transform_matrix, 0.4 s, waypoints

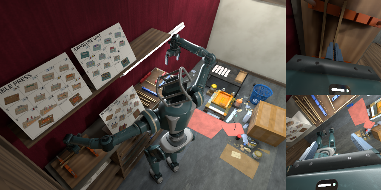R 372 -238 498, 0 0 -100, 0 -100 0, 110. L 268 750 90, 0 0 -100, -95 -31 0, 5. Base. Camera -536 627 1430, 57 -35 -74, -54 -84 -1
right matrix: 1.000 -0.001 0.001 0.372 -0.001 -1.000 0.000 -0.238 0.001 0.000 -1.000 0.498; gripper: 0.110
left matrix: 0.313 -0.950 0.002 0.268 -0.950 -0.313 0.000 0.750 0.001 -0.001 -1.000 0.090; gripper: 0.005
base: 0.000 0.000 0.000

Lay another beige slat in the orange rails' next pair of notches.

right matrix: 1.000 -0.001 0.001 0.372 -0.001 -1.000 0.000 -0.238 0.001 0.000 -1.000 0.497
left matrix: 0.313 -0.950 0.001 0.270 -0.950 -0.313 -0.001 0.741 0.001 -0.001 -1.000 0.070; gripper: 0.000
